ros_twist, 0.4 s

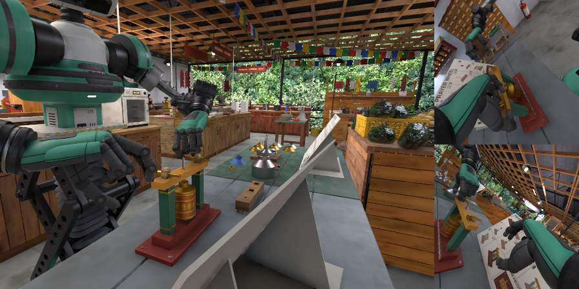R 461 -244 198, 38 45 -81, 52 62 59, 52, tips 15 13 124, 23 80 125, 6 80 125, -10 40 66, -21 39 59. L 403 30 173, 10 -2 -99, -3 100 -3, 26, tips 16 -19 108, 16 -76 108, 6 -44 75, -10 -40 66, -21 -39 59. Base. Camera 730 -495 336, -41 89 -19, 91 42 1

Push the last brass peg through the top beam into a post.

right_twist: {linear: {x: -0.046, y: -0.024, z: 0.001}, angular: {x: 0.00, y: 0.00, z: 0.00}}
right_gripper: {position: 0.052}
right_thumb: {thumb_x: 0.000, thumb_y: 0.000, thumb_z: 0.000}
right_index: {index_x: 0.000, index_y: 0.000, index_z: 0.000}
right_middle: {middle_x: 0.000, middle_y: 0.000, middle_z: 0.000}
right_ring: {ring_x: 0.000, ring_y: 0.000, ring_z: 0.000}
right_little: {little_x: 0.000, little_y: 0.000, little_z: 0.000}
left_twist: {linear: {x: -0.066, y: 0.107, z: 0.045}, angular: {x: -0.32, y: -0.04, z: 0.52}}
left_gripper: {position: 0.034}
left_thumb: {thumb_x: 0.000, thumb_y: 0.000, thumb_z: 0.000}
left_index: {index_x: 0.000, index_y: 0.000, index_z: 0.000}
left_middle: {middle_x: 0.000, middle_y: 0.000, middle_z: -0.003}
left_ring: {ring_x: 0.000, ring_y: 0.000, ring_z: 0.000}
left_little: {little_x: 0.000, little_y: 0.000, little_z: 0.000}
cmd_vel: {linear: {x: 0.000, y: 0.000}, angular: {z: 0.000}}
